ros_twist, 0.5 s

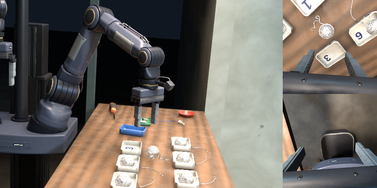R 440 70 253, 0 0 -100, 0 -100 0, 110. L 328 554 125, 0 -1 -100, 72 -70 0, 66. Camera 1645 575 509, -98 -3 -21, -5 100 7

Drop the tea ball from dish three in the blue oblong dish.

right_twist: {linear: {x: -0.001, y: 0.000, z: 0.000}, angular: {x: 0.00, y: 0.00, z: 0.00}}
right_gripper: {position: 0.110}
left_twist: {linear: {x: 0.022, y: 0.052, z: -0.080}, angular: {x: 0.00, y: 0.00, z: 0.11}}
left_gripper: {position: 0.066}
